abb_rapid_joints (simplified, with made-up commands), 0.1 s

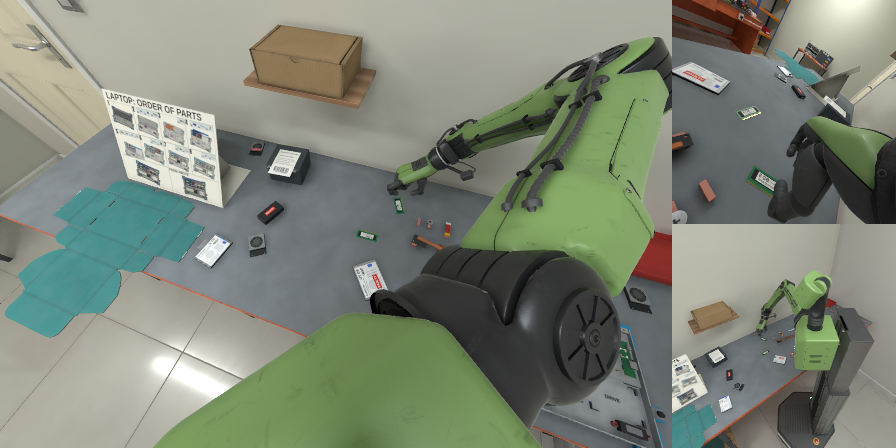R joints -57 107 82 43 57, 380 -459 57, 1 2 -100, 50 87 3, 23, tips 17 21 106, 16 74 107, 6 43 74, -10 40 66. Torso joints 696. Base. Camera 107 -36 635, 44 -27 -86, -53 -85 0
MoveAbsJ [-56.9,107.2,81.7,42.8,56.8], v10, fine, tool0;
g_MoveTo 23.0;
Set_thumb [16.8,20.5,106.2];
Set_index [16.4,73.6,107.5];
Set_middle [6.1,43.4,74.2];
Set_ring [-9.8,40.3,66.2];
Set_torso [695.8];
Set_base [0.0,0.0,0.0];

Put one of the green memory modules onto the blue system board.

MoveAbsJ [-57.0,107.2,81.8,42.6,56.8], v200, fine, tool0;
g_MoveTo 23.4;
Set_thumb [16.9,20.4,106.2];
Set_index [16.4,73.7,107.5];
Set_middle [6.4,43.4,74.5];
Set_ring [-10.5,40.2,66.3];
Set_torso [668.9];
